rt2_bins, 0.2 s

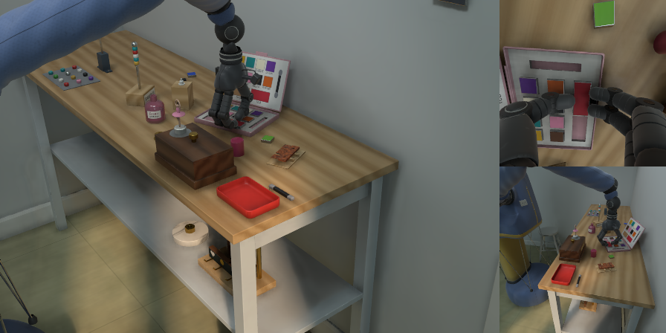R 828 -188 16, 0 1 -100, -93 -36 0, 20, tips 0 -24 159, 15 19 160, -15 19 160. Base. Camera 12 -1457 717, 49 72 -49, 82 -58 -3

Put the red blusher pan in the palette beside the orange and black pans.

0 128 128 128 128 128 128 246 128 126 130 128 130 129 128 130 129 128 128 128
